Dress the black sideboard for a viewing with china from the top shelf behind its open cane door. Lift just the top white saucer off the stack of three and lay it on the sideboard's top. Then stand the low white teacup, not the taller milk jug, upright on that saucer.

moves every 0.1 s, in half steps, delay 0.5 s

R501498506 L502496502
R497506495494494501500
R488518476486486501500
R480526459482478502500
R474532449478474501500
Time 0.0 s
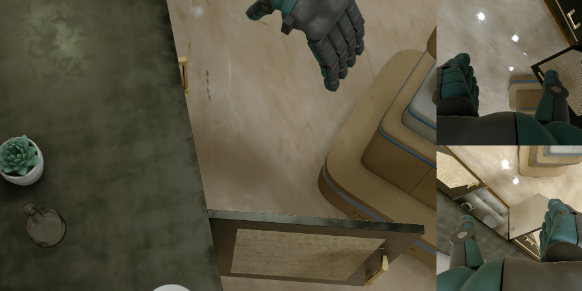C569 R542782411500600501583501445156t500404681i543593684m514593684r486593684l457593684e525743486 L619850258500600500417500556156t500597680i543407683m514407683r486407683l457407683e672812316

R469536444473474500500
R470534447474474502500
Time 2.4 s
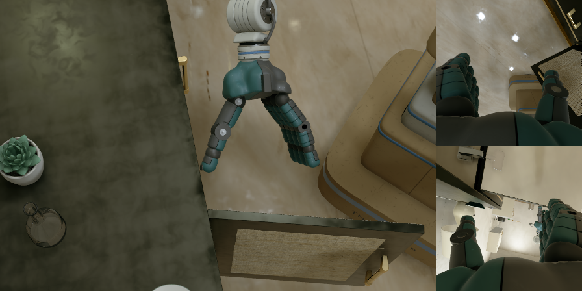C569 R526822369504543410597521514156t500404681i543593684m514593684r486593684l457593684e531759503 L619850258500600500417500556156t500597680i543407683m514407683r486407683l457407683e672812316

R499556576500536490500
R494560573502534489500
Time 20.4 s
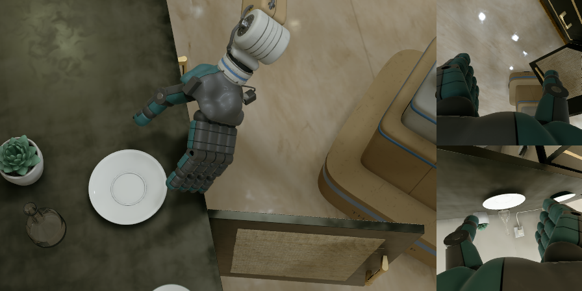C569 R486809369438558448554483417139t500415681i543580684m514580684r486580684l457580684e539800479 L619832258500600500417500555156t500597680i543407683m514407683r486407683l457407683e672790318

R546574557505522497500t500501500i500499500m500499500r500499500l500499500
R536578558504522499500t500502500
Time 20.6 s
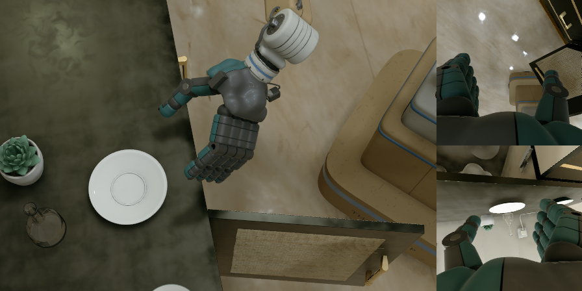C569 R495812374434559453548485414127t500421681i543573684m514573684r486573684l457573684e546808479 L619832258500600500417500556156t500597680i543407683m514407683r486407683l457407683e671790318

R521582555502524500500t500506500i500497500m500497500r500497500l500497500
R508586552502526500500t500500499i500499500m500499500r500499500l500499500
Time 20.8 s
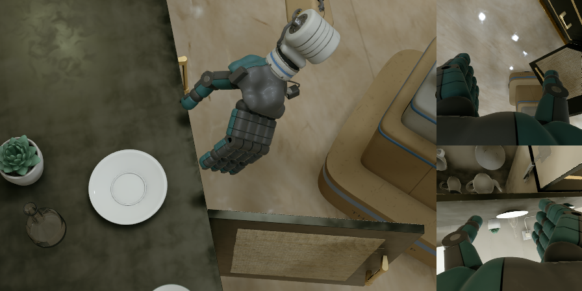C569 R503818380432561459542486410123t500423681i543573684m514573684r486573684l457573684e557817479 L619832258500600500417500556156t500597680i543407683m514407683r486407683l457407683e671790318

R491588549502528502500t500501500i500501500m500501500r500501500l500501500
R475586545500528502500
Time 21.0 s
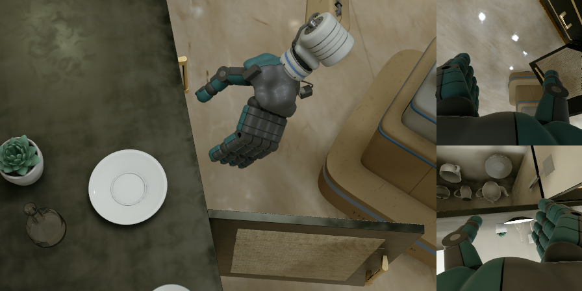C569 R509826386430562465534487407123t500423681i543572684m514572684r486572684l457572684e571825478 L619832258500600500417500556156t500597680i543407683m514407683r486407683l457407683e671790318

R461582538501528504500i500501500m500501500r500501500l500501500
R450578534499528504500
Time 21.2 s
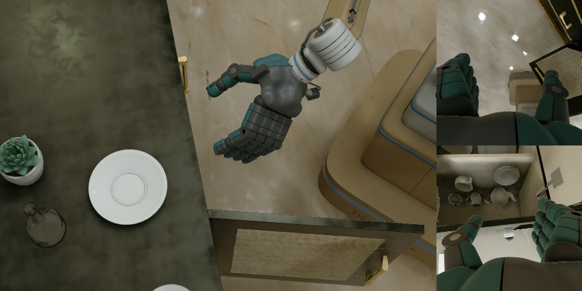C569 R512835393427563472526488404122t500424681i543571684m514571684r486571684l457571684e586831479 L619832258500600500417500556156t500597680i543407683m514407683r486407683l457407683e671790318

R441574530499530506500
R434570527499530506500
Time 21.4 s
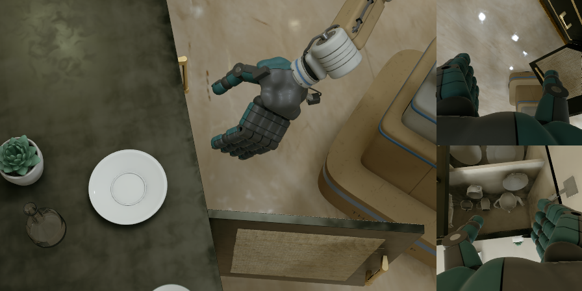C569 R511845398425563480516488402119t500426681i543570683m514570683r486570683l457570683e598833479 L619832258500600500417500555156t500597680i543407683m514407683r486407683l457407683e671790318

R429564522500530508500
R423560522500530508500
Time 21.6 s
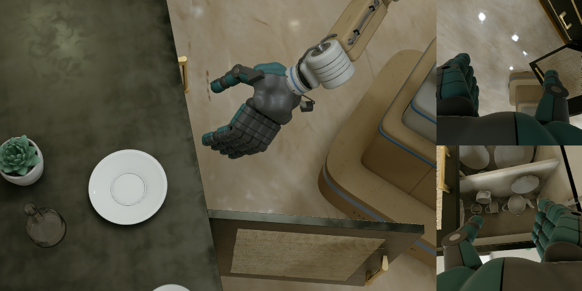C569 R508855403423562488506488401120t500425681i543571684m514571684r486571684l457571684e602833480 L619832258500600500417500556156t500597680i543407683m514407683r486407683l457407683e671790318

R420556520500530508500
R420552520500530508500
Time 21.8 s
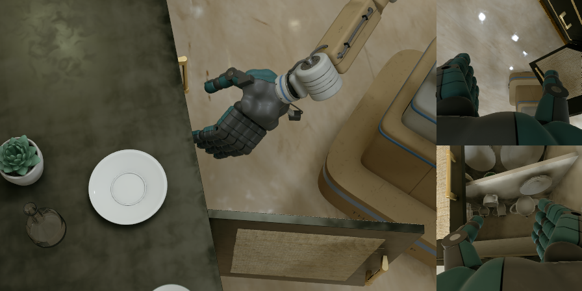C569 R501864407421561497495488401120t500425681i543571684m514571684r486571684l457571684e600833479 L619832258500600500417500556156t500597680i543407683m514407683r486407683l457407683e671790318

R424542517500528508500
R432532516500524508500
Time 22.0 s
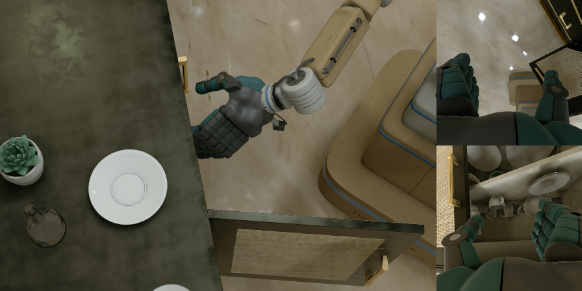C569 R494872410420559506483488402120t500425681i543571684m514571684r486571684l457571684e595833476 L619832258500600500417500556156t500597680i543407683m514407683r486407683l457407683e671790318

R449520512499518506500
R465510510501512504500
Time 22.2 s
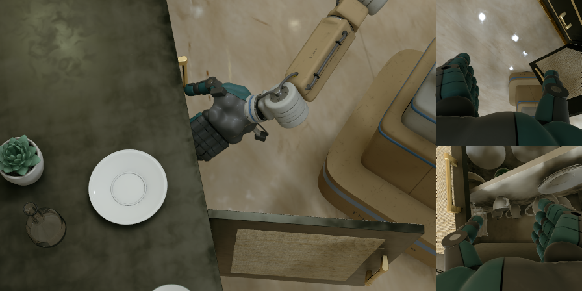C569 R485880412419556516472487405120t500425681i543571684m514571684r486571684l457571684e589833471 L619832258500600500417500555156t500597680i543407683m514407683r486407683l457407683e671790318

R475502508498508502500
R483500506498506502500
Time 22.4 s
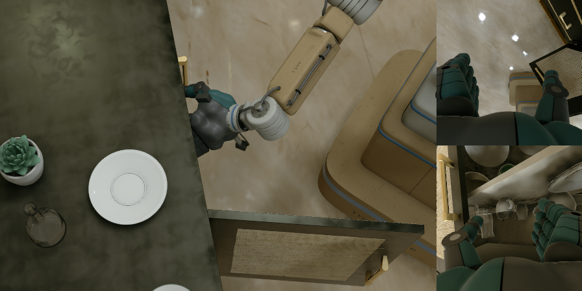C569 R476886415420554526462486409120t500425681i543571684m514571684r486571684l457571684e581832464 L619832258500600500417500555156t500597680i543407683m514407683r486407683l457407683e671790318

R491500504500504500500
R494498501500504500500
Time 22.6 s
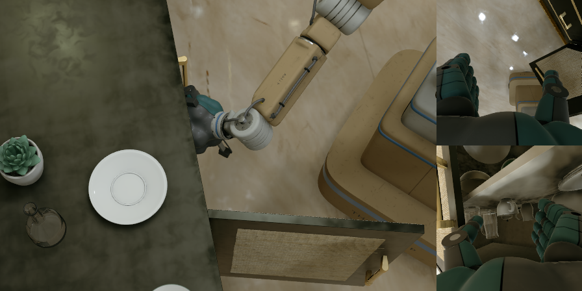C569 R469890417421551533454486412120t500425681i543571684m514571684r486571684l457571684e574830457 L619832258500600500417500556156t500597680i543407683m514407683r486407683l457407683e671790318

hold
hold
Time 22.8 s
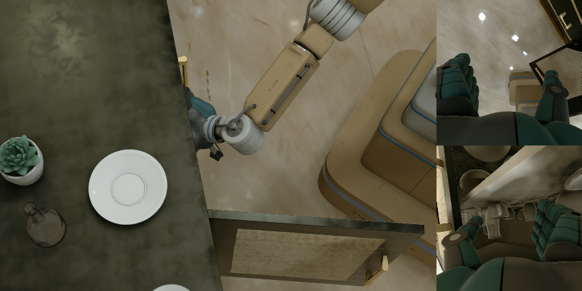C569 R466891418421550536451485414120t500425681i543571684m514571684r486571684l457571684e571828453 L619832258500600500417500555156t500597680i543407683m514407683r486407683l457407683e671790318

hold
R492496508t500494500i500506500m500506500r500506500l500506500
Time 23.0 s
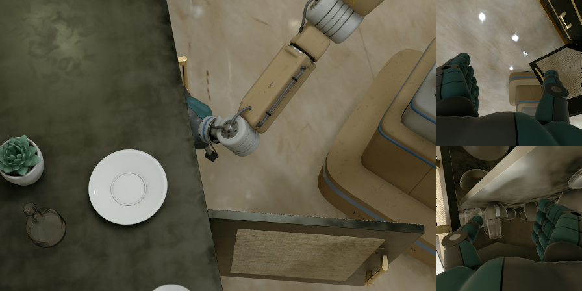C569 R464892418422550538449485415120t500425681i543571684m514571684r486571684l457571684e569827451 L619832258500600500417500555156t500597680i543407683m514407683r486407683l457407683e672790318

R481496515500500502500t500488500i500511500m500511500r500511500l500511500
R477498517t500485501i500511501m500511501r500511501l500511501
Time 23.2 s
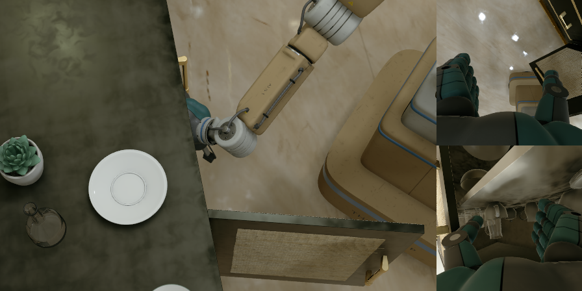C569 R463892418422550539448485416120t500425681i543571684m514571684r486571684l457571684e568826449 L619832258500600500417500555156t500597680i543407683m514407683r486407683l457407683e672790318

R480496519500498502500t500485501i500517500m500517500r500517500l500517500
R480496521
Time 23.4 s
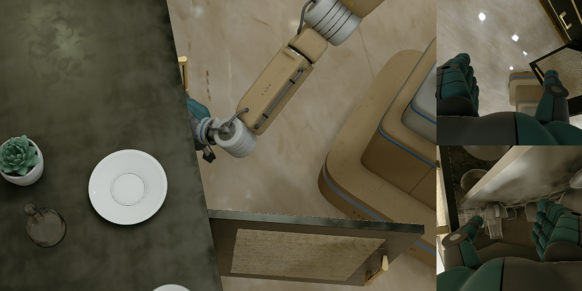C569 R463892418422550539448485416120t500425681i543571684m514571684r486571684l457571684e568826449 L619832258500600500417500556156t500597680i543407683m514407683r486407683l457407683e671790318

R482498520500500502500t500494500i500509499m500509499r500509499l500509499
R480496521t500495499
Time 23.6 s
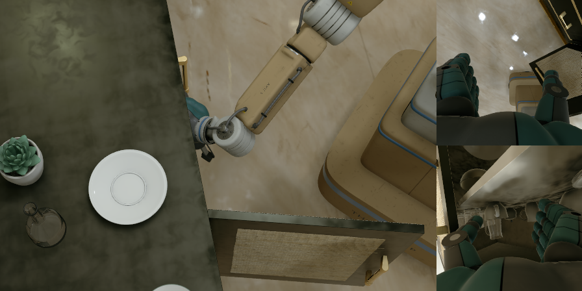C569 R462892420422550539448485416125t500423681i543574684m514574684r486574684l457574684e567826449 L619832258500600500417500556156t500597680i543407683m514407683r486407683l457407683e671790318

R480496521500500502500
R483498522
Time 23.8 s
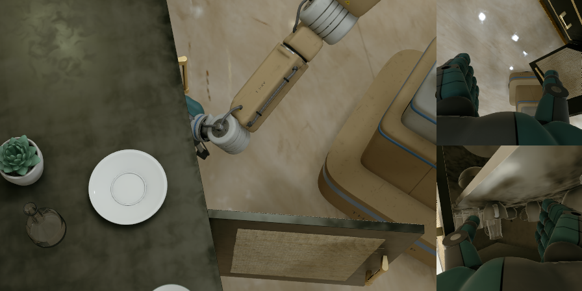C569 R459892421422549539448484416142t500414681i543582684m514582684r486582684l457582684e565825449 L619832258500600500417500556156t500597680i543407683m514407683r486407683l457407683e671790318

R484498522500498502500
R483496522
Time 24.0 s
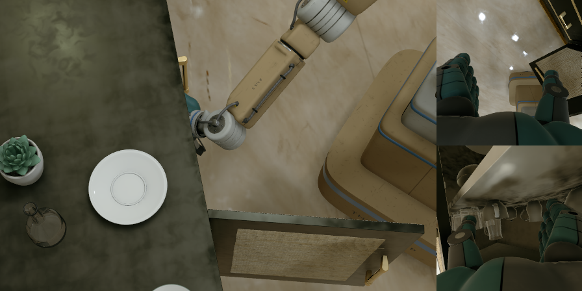C569 R457893424422548539449484416156t500407681i543591684m514591684r486591684l457591684e564825450 L619832258500600500417500556156t500597680i543407683m514407683r486407683l457407683e671790318

R483496522500500502500
R482498520500500502500
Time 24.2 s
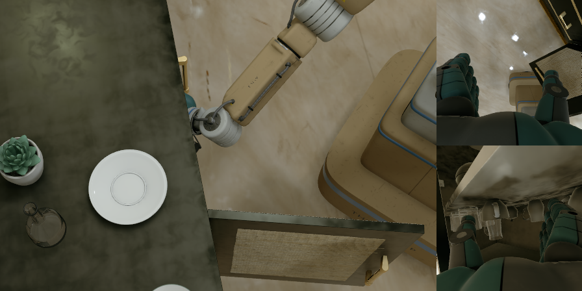C569 R454893426421548539448484416156t500405681i543593683m514593683r486593683l457593683e562824450 L619832258500600500417500556156t500597680i543407683m514407683r486407683l457407683e671790318

R482498520
R482496519500500502500
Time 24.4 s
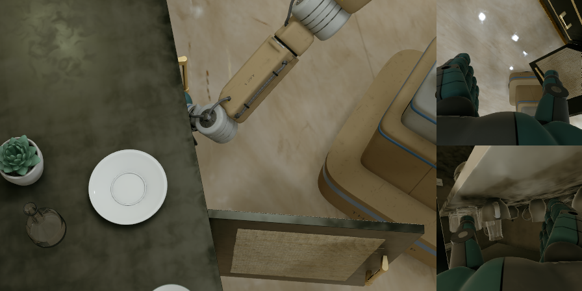C569 R452893428421547539449484416156t500403680i543593683m514593683r486593683l457593683e561823450 L619832258500600500417500556156t500597680i543407683m514407683r486407683l457407683e671790318

R484496518
R487498513
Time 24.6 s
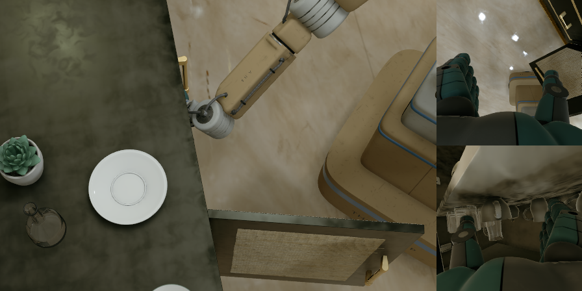C569 R450893431421547539449484415156t500403680i543593683m514593683r486593683l457593683e560822451 L619832258500600500417500556156t500597680i543407683m514407683r486407683l457407683e672790318

R490496510
R495494505
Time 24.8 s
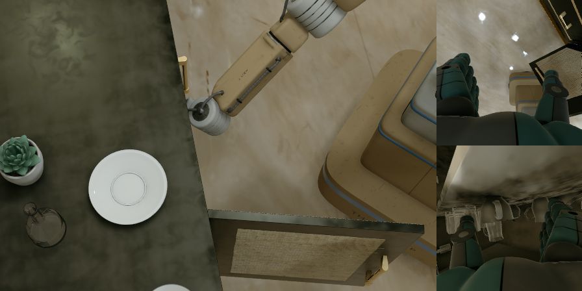C569 R447894433420546539449484415156t500403680i543593683m514593683r486593683l457593683e559821451 L619832258500600500417500556156t500597680i543407683m514407683r486407683l457407683e672790318

hold
hold
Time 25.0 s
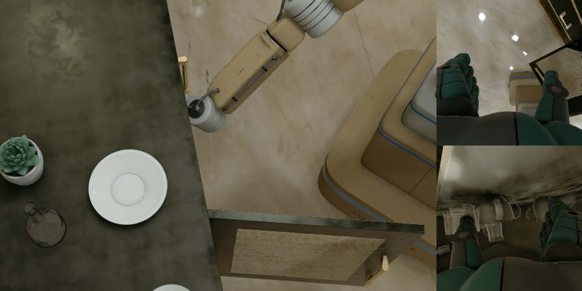C569 R445894435420545539449484415156t500403680i543593683m514593683r486593683l457593683e557820450 L619832258500600500417500556156t500597680i543407683m514407683r486407683l457407683e672790318

hold
hold
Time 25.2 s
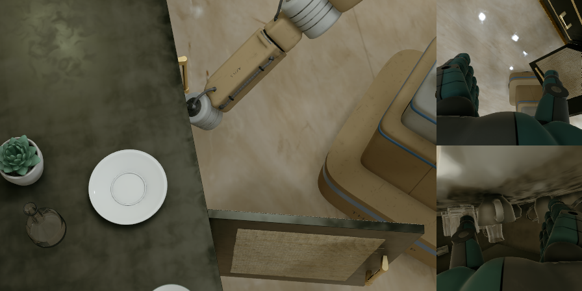C569 R443895436420545539449484415156t500403680i543593683m514593683r486593683l457593683e556819449 L619832258500600500417500556156t500597680i543407683m514407683r486407683l457407683e672790318

Rt500494496i500501499m500501499r500501499l500501499
Ri500487504m500487504r500487504l500487504
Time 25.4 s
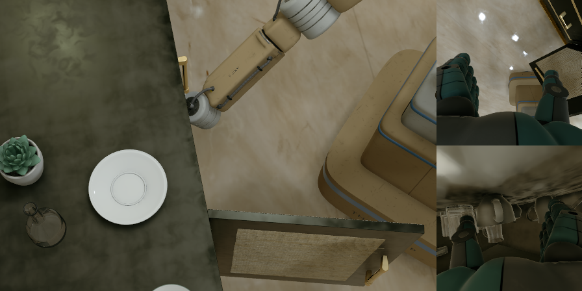C569 R442895437420545539449484415156t500403680i543593683m514593683r486593683l457593683e555819449 L619832258500600500417500556156t500597680i543407683m514407683r486407683l457407683e672790318

hold
Rt500496497i500487504m500487504r500487504l500487504
Rt500500498i500487503m500487503r500487503l500487503
Rt500502500i500487503m500487503r500487503l500487503
Rt500504501i500487503m500487503r500487503l500487503
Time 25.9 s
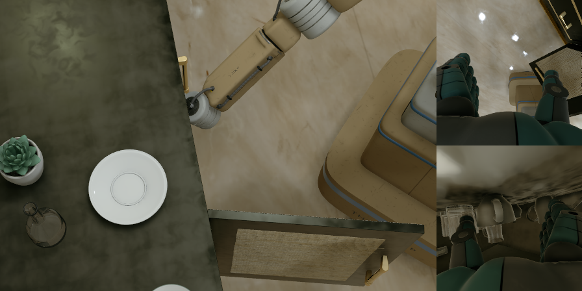C569 R442895437420545539449484415156t500402680i543593683m514593683r486593683l457593683e555819449 L619832258500600500417500556156t500597680i543407683m514407683r486407683l457407683e672790318

Rt500507502i500487502m500487502r500487502l500487502
Rt500508503i500487502m500487502r500487502l500487502
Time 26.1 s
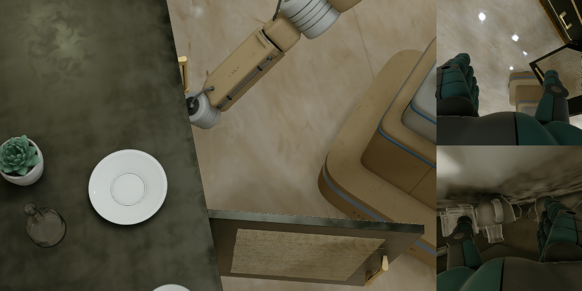C569 R442895437420545539449484415156t500399677i543583686m514583686r486583686l457583686e555819449 L619832258500600500417500556156t500597680i543407683m514407683r486407683l457407683e672790318

Rt500508502i500487501m500487501r500487501l500487501
Rt500508502i500487501m500487501r500487501l500487501
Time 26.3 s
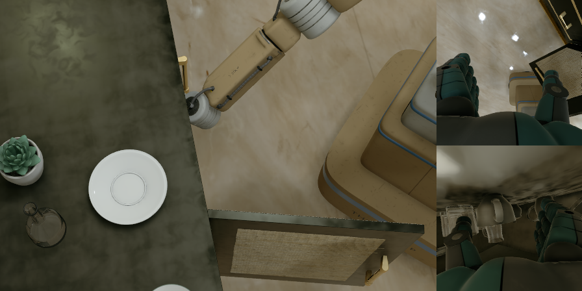C569 R442895437420545539449484415153t500398677i543577688m514577688r486577688l457577688e555819449 L619832258500600500417500556156t500597680i543407683m514407683r486407683l457407683e672790318

Rt500507501i500487500m500487500r500487500l500487500
Rt500508501i500487500m500487500r500487500l500487500
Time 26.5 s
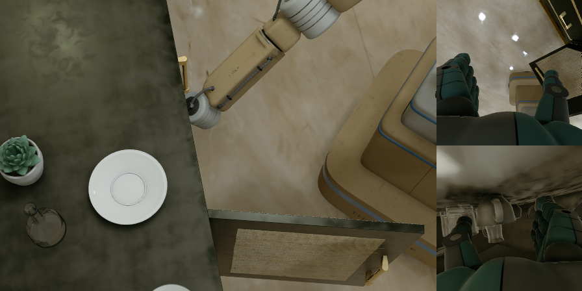C569 R442895437420545539449484415143t500400677i543569690m514569690r486569690l457569690e555819449 L619832258500600500417500556156t500597680i543407683m514407683r486407683l457407683e672790318

Rt500508501i500487500m500487500r500487500l500487500
Rt500508501i500487499m500487499r500487499l500487499
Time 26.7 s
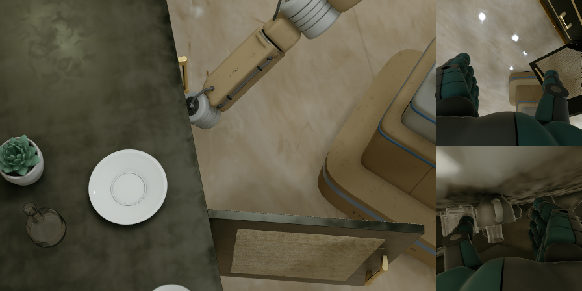C569 R442895437420545539449484415131t500405679i543562691m514562691r486562691l457562691e555819449 L619832258500600500417500556156t500597680i543407683m514407683r486407683l457407683e672790318

Rt500508501i500487499m500487499r500487499l500487499
Rt500509500i500487498m500487498r500487498l500487498
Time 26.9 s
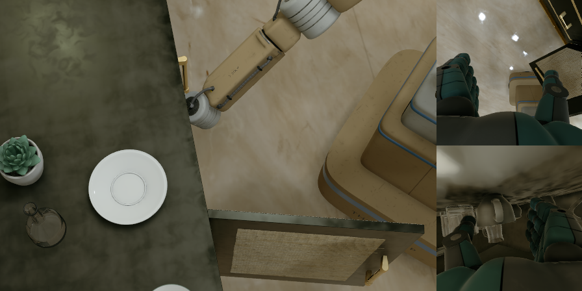C569 R442895437420545539449484415120t500409680i543554691m514554691r486554691l457554691e555819449 L619832258500600500417500556156t500597680i543407683m514407683r486407683l457407683e672790318

Rt500509501i500487498m500487498r500487498l500487498
Rt500509500i500487497m500487497r500487497l500487497
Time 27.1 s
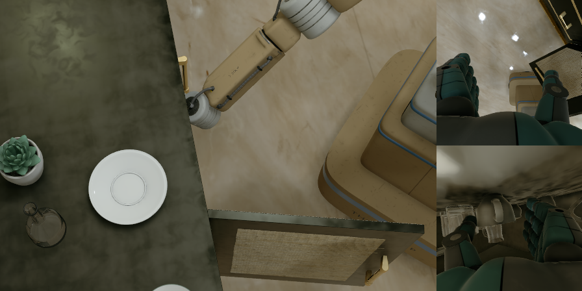C569 R442895437420545539449484415108t500413680i543547691m514547691r486547691l457547691e555819449 L619832258500600500417500556156t500597680i543407683m514407683r486407683l457407683e672790318

Rt500509500i500487497m500487497r500487497l500487497
Rt500510500i500487497m500487497r500487497l500487497
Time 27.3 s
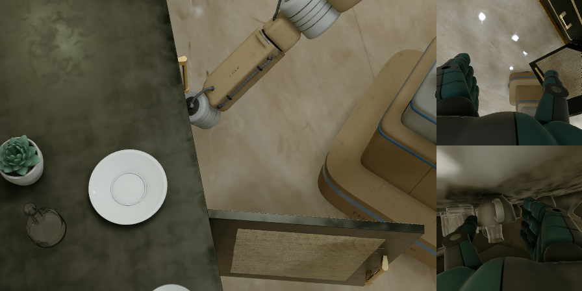C569 R443895437420545539449484415097t500417681i543539691m514539691r486539691l457539691e555819449 L619832258500600500417500556156t500597680i543407683m514407683r486407683l457407683e672790318

R504492501i500487497m500487497r500487497l500487497
Ri500487496m500487496r500488496l500488496
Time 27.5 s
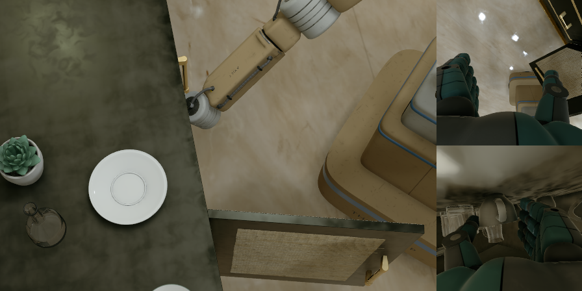C569 R443895437420545539449484415085t500421681i543532690m514532690r486532690l457532690e555819449 L619832258500600500417500556156t500597680i543407683m514407683r486407683l457407683e672790318

Ri500488496m500488496r500488496l500488496
Ri500488496m500488496r500488496l500488496
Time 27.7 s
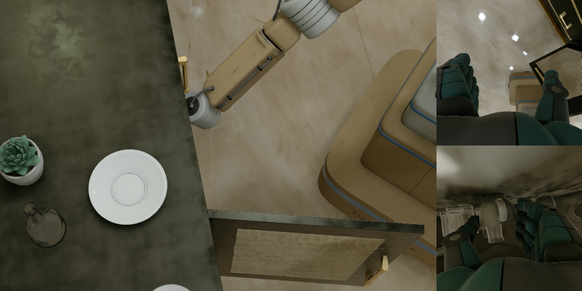C569 R442895437420545539449484415079t500422681i543527689m514527689r486527689l457527689e555819449 L619832258500600500417500556156t500597680i543407683m514407683r486407683l457407683e672790318

Ri500488496m500488496r500488496l500488496
hold
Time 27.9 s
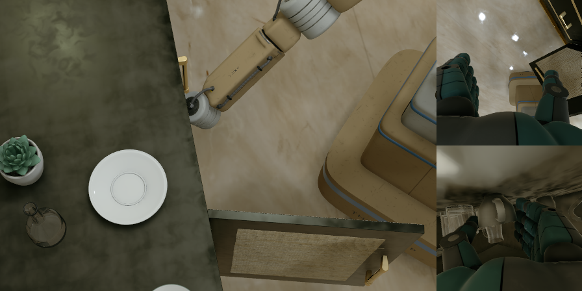C569 R442895437420545539449484415078t500420679i543523688m514524688r486523688l457523688e555819449 L619832258500600500417500556156t500597680i543407683m514407683r486407683l457407683e672790318

hold
hold
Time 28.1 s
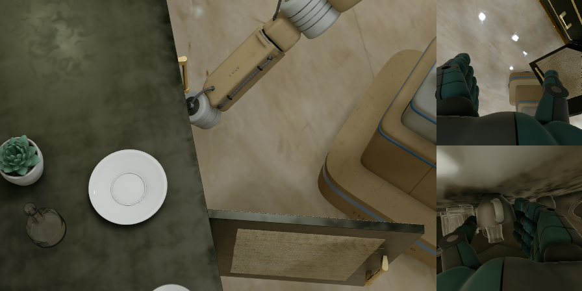C569 R443895437420546539449484415077t500418678i543521688m514521688r486521688l457521688e555819449 L619832258500600500417500556156t500597680i543407683m514407683r486407683l457407683e672790318

hold
hold
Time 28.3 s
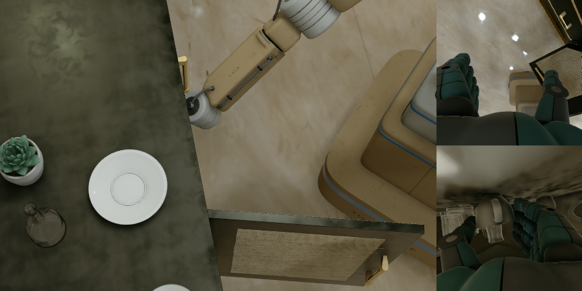C569 R443895437420545539449484415077t500416678i543519687m514519687r486519687l457519687e555819449 L619832258500600500417500556156t500597680i543407683m514407683r486407683l457407683e672790318

hold
R502488502
R504484501
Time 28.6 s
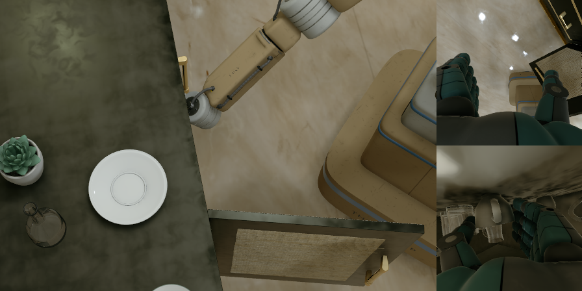C569 R443894437420545539449484415077t500415677i543518687m514518687r486518687l457518687e555819449 L619832258500600500417500556156t500597680i543407683m514407683r486407683l457407683e672790318

R504480501
R502478502
R502482502
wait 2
